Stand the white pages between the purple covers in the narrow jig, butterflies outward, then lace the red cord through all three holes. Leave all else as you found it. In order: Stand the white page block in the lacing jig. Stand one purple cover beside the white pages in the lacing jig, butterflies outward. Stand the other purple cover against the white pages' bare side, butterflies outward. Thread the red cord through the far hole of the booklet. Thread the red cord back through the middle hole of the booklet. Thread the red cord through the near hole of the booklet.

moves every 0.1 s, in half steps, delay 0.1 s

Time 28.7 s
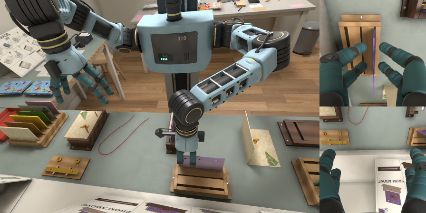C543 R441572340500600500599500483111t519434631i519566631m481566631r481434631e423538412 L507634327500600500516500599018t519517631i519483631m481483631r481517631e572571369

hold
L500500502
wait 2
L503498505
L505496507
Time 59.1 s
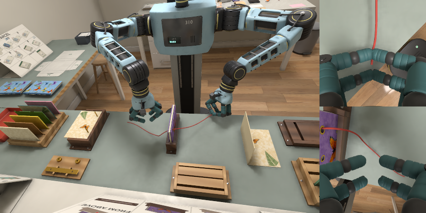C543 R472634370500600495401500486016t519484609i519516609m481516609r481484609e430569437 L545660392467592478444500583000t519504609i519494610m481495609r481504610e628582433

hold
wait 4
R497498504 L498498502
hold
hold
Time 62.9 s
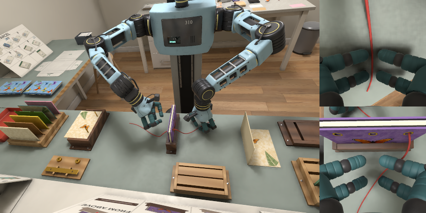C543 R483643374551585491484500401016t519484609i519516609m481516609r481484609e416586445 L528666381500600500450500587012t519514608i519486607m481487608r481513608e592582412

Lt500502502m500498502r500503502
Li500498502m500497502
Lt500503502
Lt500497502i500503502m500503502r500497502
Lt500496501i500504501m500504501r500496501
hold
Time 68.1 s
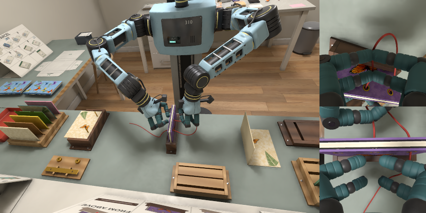C543 R490644374551585492484500401016t519484609i519516609m481516609r481484609e419586442 L510645372481598496522500402000t519505607i519495607m481495607r481505607e584568412

L471498494496540518500
L471498492498542518500
L481498494499530514500
hold
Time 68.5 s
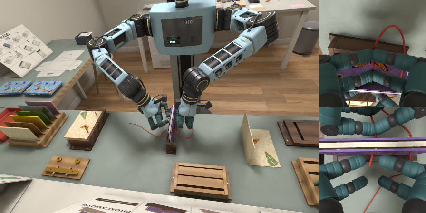C543 R490644374551585492484500401016t519484609i519516609m481516609r481484609e419586442 L505644371472596500500500400000t519505607i519495607m481495607r481505607e583572411

L496498501
hold
hold
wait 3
R502498502 L502498502
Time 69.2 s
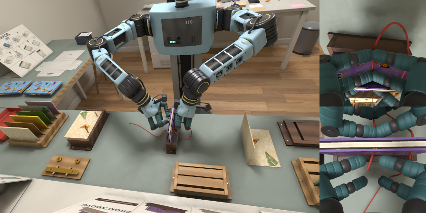C543 R490644374551585492484500401016t519484609i519516609m481516609r481484609e419586442 L504644371470595501496500400000t519505607i519495607m481495607r481505607e583574411

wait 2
R502496502498500500500t500505500i500495500m500495500r500505500
R503496505
Rt500505500i500495500m500495500r500505500
R501496504t500505500i500495500m500495500r500505500
Rt500505500i500495500m500495500r500505500
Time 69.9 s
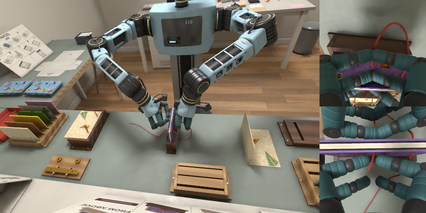C543 R490643374551585491484500401006t519489609i519511609m481511609r481489609e419586442 L504644371470595501496500400000t519505607i519495607m481495607r481505607e583573411

Rt500505500i500495500m500495500r500505500
Rt500505500i500495500m500495500r500505500
Rt500506499i500494499m500495500r500505500
Rt500503499i500496499m500494500r500506500
Ri500498498m500496499r500504499
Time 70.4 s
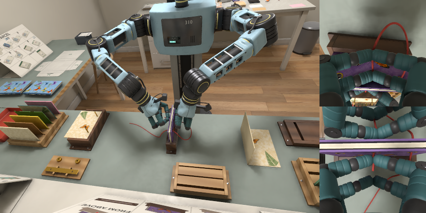C543 R490643374551585491484500401000t519494611i519508611m481507610r481494610e419586443 L504644371470595501496500400000t519505607i519495607m481495607r481505607e583573411

R499500504t500508493i500489491m500490491r500510491
R495500503t500513488i500481482m500482481r500518481
Rt500516484i500477475m500478474r500522474
Ri500478477m500479476r500521476
Rm500479477
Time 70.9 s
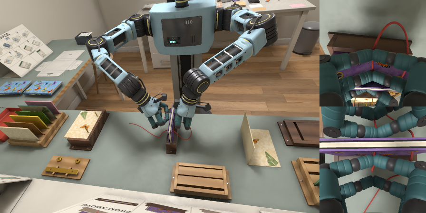C543 R489643375551585491484500401000t519496609i519506609m481505609r481496609e419586443 L503644371470595501496500400000t519505607i519495607m481495607r481505607e583573411

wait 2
Lt500490491i500517484m500516484r500484484
R495496503 L506500499t500498496i500507493m500507493r500493493
L508500500t500508501i500494500m500494500r500506500
R493498503 Lt500511502i500489502m500489502r500511502
R497498504t500514486 L506498501m500490502
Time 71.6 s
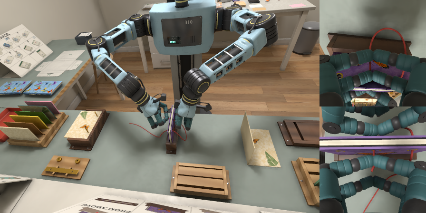C543 R489643375551585491484500401000t519496609i519506609m481505609r481496609e418586443 L504644370470595501496500400000t519509607i519493607m481493607r481507607e583573411

R495500505 L508496502i500493502
R478500508500504500500e485492511 L520484500500502500500
R456500513500510502500 L535472499498508498500e520486504
R434500521501518504500 L545464499497536493500
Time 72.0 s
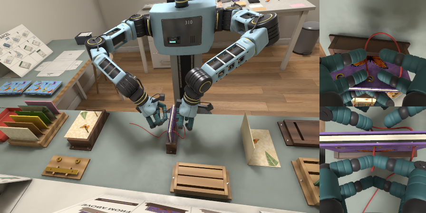C543 R487643375551585491483500401000t519496609i519506609m481505609r481496609e417586444 L506643370470595501496500400015t519516609i519484609m481484609r481515609e584573411

R420500530501524504500 L544464503497570487500
R412506547503530507500 L537472508494600482500
R411510563502534509500 L528480512492616480500
R414516580504538509500 L523486515488624479500
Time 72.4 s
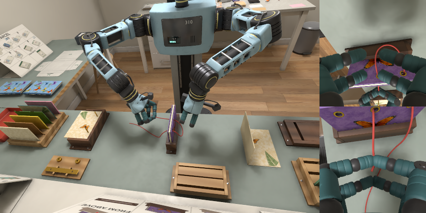C543 R474644380547587484469500405000t519496609i519506609m481505609r481496609e409583452 L513638371479597509458499409016t519516609i519484609m481484609r481516609e586572411

R417520591506540509500 L521488519483626482500
R421532592506536509500 L523488519481628486500
R424544588506530509500 L523488519478628489500e502484502
R429558577506522509500 L523488517477624493500e519482506
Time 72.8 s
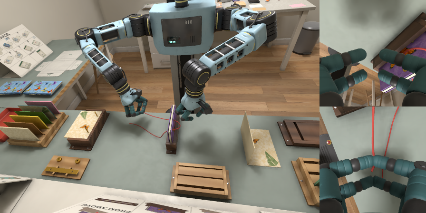C543 R460648394539589477450499414000t519496609i519506609m481505609r481496609e398582467 L517636373495600509409499459016t519516609i519484609m481484609r481516609e582571411

R433568566507514508500 L523490515478618497500e529484506
R445564550 L520492512482598500500
R458554536505502505500 L516494512485576501500
R473534521 L511496508492546500500
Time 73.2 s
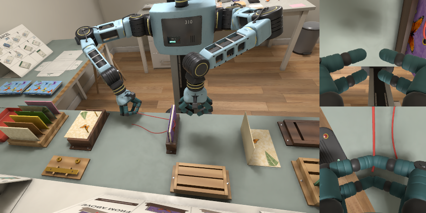C543 R449658404534591477443500418000t519496609i519506609m481505609r481496609e394585479 L520635375499600498402500521016t519516609i519484609m481484609r481516609e587568412

R487518512 L505496505496524501500
hold
hold
hold
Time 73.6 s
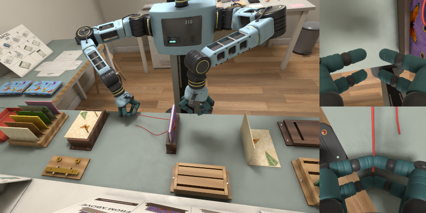C543 R447662406532592478443500418000t519496609i519506609m481505609r481496609e393586481 L521634376498600495407500536016t519516609i519484609m481484609r481516609e589568413

hold
hold
hold
R502498500
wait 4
R502496500 L499502504495516503500
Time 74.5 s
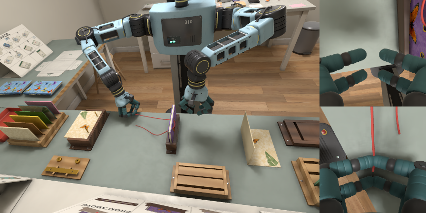C543 R447662406532592478443500418000t519496609i519506609m481505609r481496609e393586481 L521634376498600495406500535016t519516609i519484609m481484609r481516609e589568413

Rt500510490i500483483m500483482r500517482 L498504510489534506500
R502494500t500498496i500497493m500497493r500503493 L493508515481558510500
R504492501t500488500i500511499m500512499r500488499 L492510519476576515500
R513484495503502505500t500484501i500516501m500516500r500484500 L490512520475590521500
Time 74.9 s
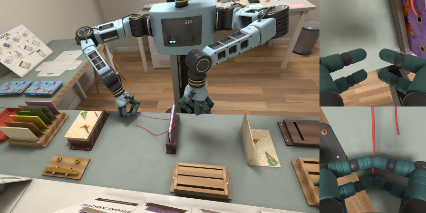C543 R447661405532592478443500418000t519494607i519506608m481506608r481494608e394586481 L520635377493599490416500554016t519516609i519484609m481484609r481516609e592568413

R526476483508504512500t500484502i500517502 L490514520476598528500
R548476467514504521500t500492501i500509501 L488516520479600532500
R566480450522506531500t500498500i500503500 L488516518482600535500e554544515
R578484441525508536500 L486518516489598534500
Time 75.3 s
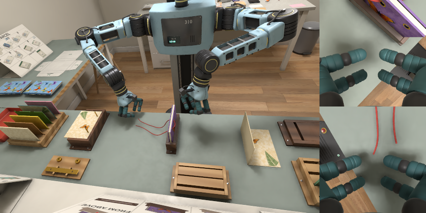C543 R451658402525595482442500419028t519478609i519522609m481520609r481480609e395584475 L517638380471595487456499590016t519516609i519484609m481484609r481516609e602573415

R578486439527508538500 L483520515493592535500
R570488449524508534500 L479522510496576530500
R555488461519506526500 L478522508499558524500
R536492477 L480514506499536516500
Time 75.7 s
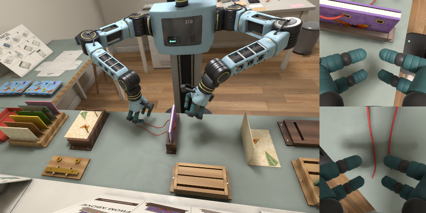C543 R462657393505600497438501421027t519479609i519522609m481521609r481479609e408581452 L513641382452588502504499600016t519516609i519484609m481484609r481516609e607581417

L489508506
R506498499
L499500504500502500500
hold
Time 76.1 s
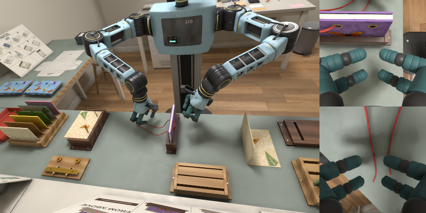C543 R465656391501600500437500422027t519479609i519522609m481521609r481479609e415580446 L511642383448585508516500599016t519516609i519484609m481484609r481516609e606585416

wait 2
L500498502
hold
R497500504
hold
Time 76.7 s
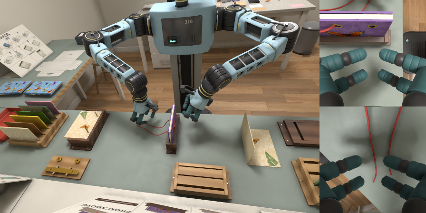C543 R465656391501600500437500422027t519479609i519522609m481521609r481479609e415580446 L511642383448585508516500599016t519516609i519484609m481484609r481516609e606585416

hold
hold
hold
R502514500500490502500t500505500i500495500m500495500r500505500
R503530496502478502500
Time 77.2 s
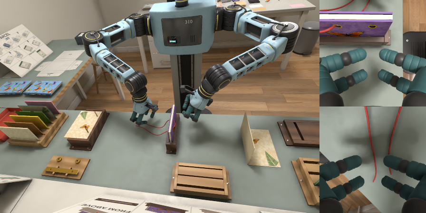C543 R465656391501600500437500422026t519479609i519522609m481521609r481479609e415580446 L511642383448585508516500599016t519516609i519484609m481484609r481516609e606585416

R505542497502474502500t500505500i500495500
R505544497500478502500t500502499i500497499m500497499r500503499
R502540498500486500500t500505497i500492495m500492495r500508495e513514488
R502532500t500501500i500499500m500499500r500501500
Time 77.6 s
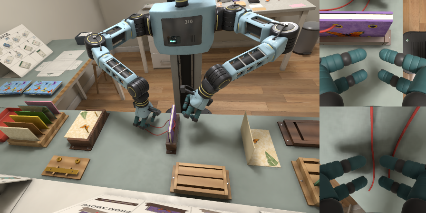C543 R466663390499600500448500415015t519484608i519516609m481516609r481484609e417583444 L511643383448585508516500599016t519516609i519484609m481484609r481516609e606585416

R500520502500496500500m500501501r500499501
hold
R500504502t500498501
Rr500498501
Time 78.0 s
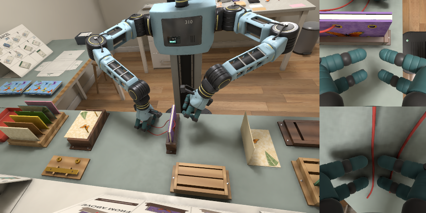C543 R466666390500600500450500413012t519486608i519514608m481514608r481486608e418584443 L511642383448585508516500599016t519516609i519484609m481484609r481516609e606585416

Rt500498502i500502502m500502502
Rt500498502r500498502
Rt500503501i500497501m500496501r500504501
Rt500504501i500496501
Rt500504501
Rt500504501i500496501m500496501r500504501
Rt500504501i500496501m500496501r500504501
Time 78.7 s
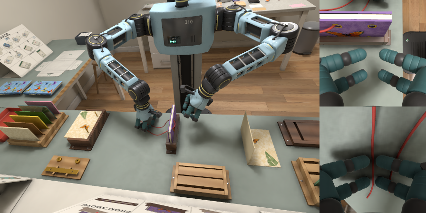C543 R466665390500600500450500413006t519489608i519511608m481511608r481489608e418584443 L511642383448585508516500599016t519516609i519484609m481484609r481516609e606585416

Rt500504501i500496501m500496501r500504501
Rt500504501i500496501m500495501r500505501
Rt500502499i500496498m500496498r500504498
Rt500508494i500488490m500488490r500512490
